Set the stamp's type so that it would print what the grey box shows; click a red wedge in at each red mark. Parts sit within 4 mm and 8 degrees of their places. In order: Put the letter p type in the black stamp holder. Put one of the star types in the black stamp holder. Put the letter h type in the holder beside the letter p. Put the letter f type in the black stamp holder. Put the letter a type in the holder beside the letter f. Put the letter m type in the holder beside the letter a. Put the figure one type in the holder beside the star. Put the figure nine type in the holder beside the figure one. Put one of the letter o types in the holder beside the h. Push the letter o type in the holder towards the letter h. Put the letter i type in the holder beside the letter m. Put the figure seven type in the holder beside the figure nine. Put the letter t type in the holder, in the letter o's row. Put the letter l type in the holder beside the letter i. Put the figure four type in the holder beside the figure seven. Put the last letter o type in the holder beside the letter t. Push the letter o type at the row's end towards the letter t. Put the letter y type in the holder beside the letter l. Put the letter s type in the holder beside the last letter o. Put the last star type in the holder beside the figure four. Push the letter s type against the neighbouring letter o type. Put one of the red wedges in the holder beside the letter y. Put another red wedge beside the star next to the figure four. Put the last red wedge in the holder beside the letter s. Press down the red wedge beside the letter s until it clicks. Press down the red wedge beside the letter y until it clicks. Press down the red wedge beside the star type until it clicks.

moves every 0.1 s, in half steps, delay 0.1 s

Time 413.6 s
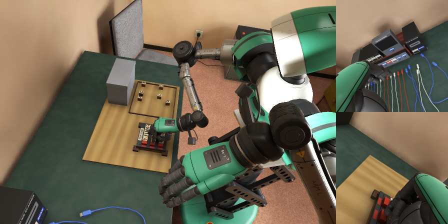C548 R511711398466594495407467512000t521544580i518545624m506543574r490540566l477539560e539659480 L528615306501600500598499519096t515512623i521394624m504394625r487393622l472396602e604622274

R462502504i499502501e498486505
R465506502
R477508503
R490508503
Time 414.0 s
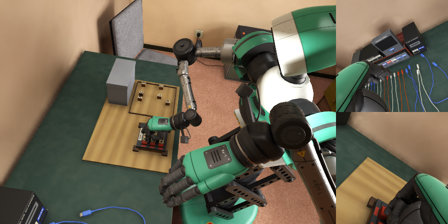C548 R504712399466594496406467512000t521544580i517547624m506543574r490540566l477539560e538656481 L527615306501600500598499519096t515512623i521394624m504394625r487393622l472396602e605622274

R496502502i500501500
hold
hold
R500504500i500499500
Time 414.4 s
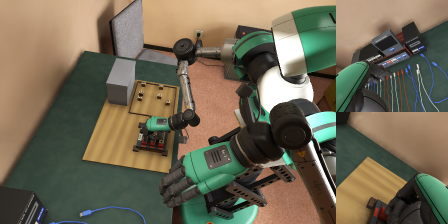C548 R503713399466594495406467512000t521544580i517547624m506543574r490540566l477539560e539656482 L528615306501600500598499519096t515512623i521394624m504394625r487393622l472396602e605622274

R500510500i500498500
R503516501i500499500
R503520501i500501500
R504522503
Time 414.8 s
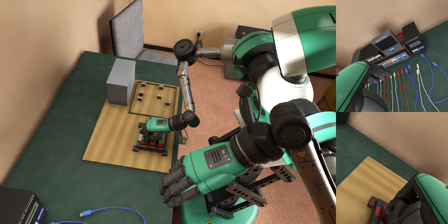C548 R503714399465594495407466512000t521544580i517548624m506543574r490540566l477539560e539657481 L528615306501600500598499519096t515512623i521394624m504394625r487393622l472396602e605622274

R504524503
R501524502i500502501
R502526504
hold
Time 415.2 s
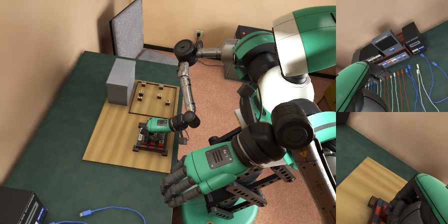C548 R503714399464593495407465512000t521544580i517548624m506543574r490540566l477539560e539658481 L528614306501600500598499519096t515512623i521394624m504394625r487393622l472396602e605622274

R501528502i500501500
Ri500499500
hold
R499526503i499500500
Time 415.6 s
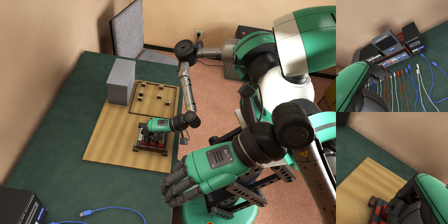C548 R503714399464593495407464512000t521544580i517550625m506543574r490540566l477539560e539658481 L528614307500600500598500519096t515512623i521394624m504394625r487393622l472396602e605622274

R499518503i500498499
R496508502
R496496502i500497499
R500486500i501495498e494488501
R508482498
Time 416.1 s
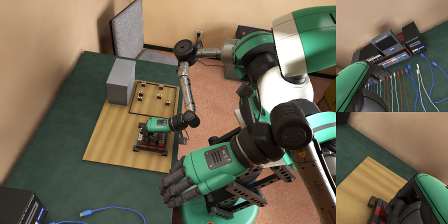C548 R503714399465594495407466512000t521544580i517549625m506543574r490540566l477539560e539658482 L528615306501600500598499519096t515512623i521394624m504394625r487393622l472396602e605622274

R519484497i500501500
R538490496
R554498495
R562504493
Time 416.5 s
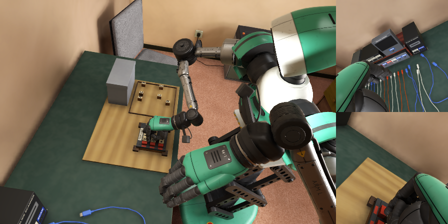C548 R507711399466594495407466512000t521544580i517547624m506543574r490540566l477539560e538657481 L528614306501600500598499519096t515512623i521394624m504394625r487393622l472396602e604622274

R561508491e500516482
R546510494e499510485
R529506496
R513504500
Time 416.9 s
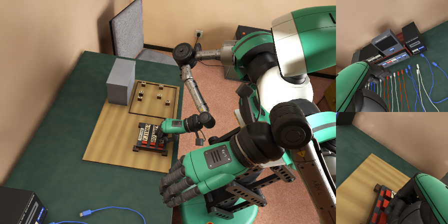C548 R519712397466594495407466512000t521544580i517548624m506543574r490540566l477539560e539660478 L528614306501600500598499519096t515512623i521394624m504394625r487393622l472396602e604622274

hold
hold
hold
R500504500
R500510500
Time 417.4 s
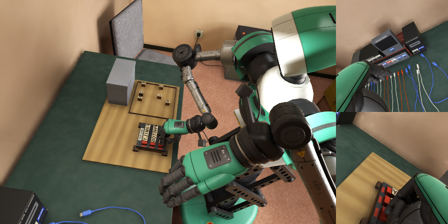C548 R520712397466594495407466512000t521544580i517548624m506543574r490540566l477539560e539661477 L528615306501600500598499519096t515512623i521394624m504394625r487393622l472396602e605622274

R503518501
R505520504
R505524504i499504502
R503528505
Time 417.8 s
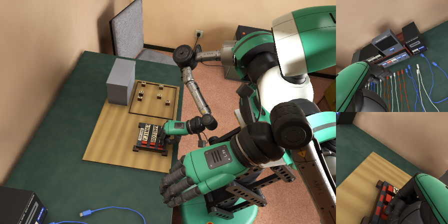C548 R521714397465593495407466512000t521544580i517549624m506543574r490540566l477539560e539662477 L528614306501600500598499519096t515512623i521394624m504394625r487393622l472396602e605622274

R501528506
R499530507i499500500
Ri500498500
Ri501497499
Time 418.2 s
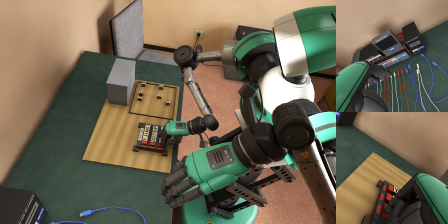C548 R522714397464593494407465512000t521544580i517551626m506543574r490540566l477539560e540662477 L528614306500600500598500519096t515512623i521394624m504394625r487393622l472396602e605622274

Ri501495498
hold
hold
R500518504
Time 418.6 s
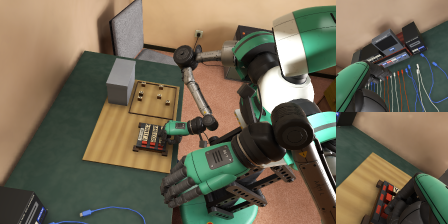C548 R521714397463593494407464512000t521544580i517549625m506543574r490540566l477539560e540662477 L528615306501600500598499519096t515512623i521394624m504394625r487393622l472396602e605622274

R499508503
R496496502
R498484501
R498472501500504496500i500499500e493486499
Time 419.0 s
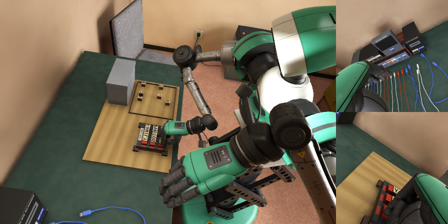C548 R521714397465594495407466512000t521544580i517547624m506543574r490540566l477539560e540662478 L528615306501600500598499519096t515512623i521394624m504394625r487393622l472396602e604622274

R502464504500510491500e491486496
R507450510499518485500e493488495
R512436519498526479500i500502501e487480493
R518432527499530476500e469430492 Le504496500
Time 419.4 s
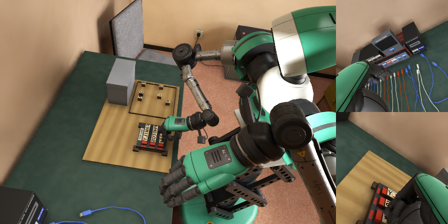C548 R521708398470595497406470516000t521544580i518545624m506543574r490540566l477539560e538660477 L528615306501600500598499519096t515512623i521394624m504394625r487393622l472396602e604622274

R522438534499530476500i500502501e463388490
R526440541500530478500e473380500
R532446549500532475500e490404514
R535458549500530475500e501432524
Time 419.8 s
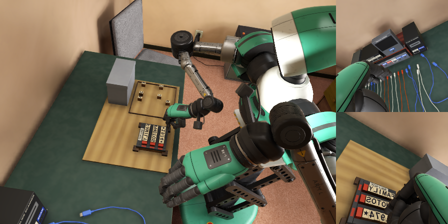C548 R526694405486599499409488539000t521544580i518547624m506543574r490540566l477539560e533642476 L527614306501600500598499519096t515512623i521394624m504394625r487393622l472396602e605621274

R527474538500522482500e506456520
R515486524501512488500
R508496511
R502498504501502497500
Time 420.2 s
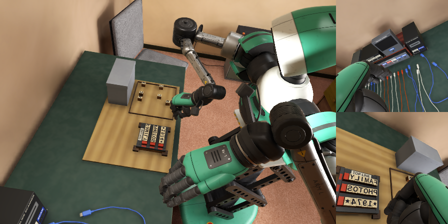C548 R532687413499600500415499553000t521544580i518547624m506543574r490540566l477539560e533632480 L528615307501600500598499519096t515512623i521394624m504394625r487393622l472396602e605621274

hold
R500500500
Rt500500501i499503501
Rt499500513i498514504m500500508r500499503
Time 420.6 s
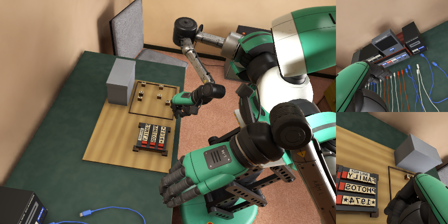C548 R532687413500600500416500554000t521544580i518547624m506543574r490540566l477539560e533632481 L528615306501600500598499519096t515512623i521394624m504394625r487393622l472396602e605621274

Rt497486535i499529505m499506527r500497518l501497510
Rt495459542i502546501m498532546r498519546l500506534
Rt495447530i501543498m499554542r497552552l495535548
Rt497459512i503528497m501551526r498567536l494565533
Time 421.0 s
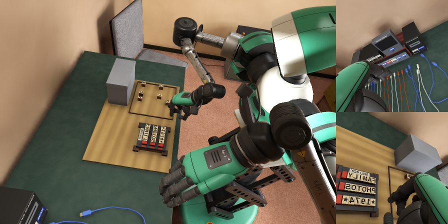C548 R532687413500600500415500553031t517522620i518581629m506557611r489543599l477537582e533632481 L528615306501600500598499519096t515512623i521394624m504394625r487393622l472396602e605621274

Rt499477499i503518496m499531506r499551511l496557511
Rt500491498m499517500
Rm499509499r500508498l500510495
hold
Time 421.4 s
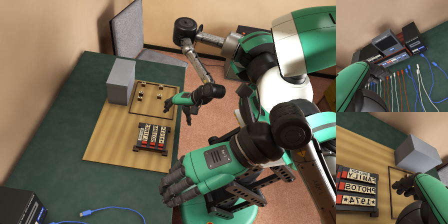C548 R532687413500600500415500553096t515489623i521604625m504602626r487604622l473599605e533632481 L528615306501600500598499519096t515512623i521394624m504394625r487393622l472396602e605621274

hold
Rl500501500
hold
hold
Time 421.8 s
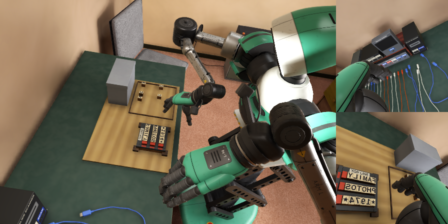C548 R532687413500600500415500553096t515487623i521604625m504606626r487607621l472602603e533632481 L528615306501600500598499519096t515512623i521394624m504394625r487393622l472396602e605621274

Rl500502499
hold
hold
hold
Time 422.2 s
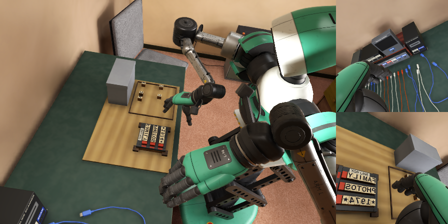C548 R532687413500600500415500553096t515487623i521604625m504606626r487607621l472605602e533632481 L528615306501600500598499519096t515512623i521394624m504394625r487393622l472396602e605621274

done
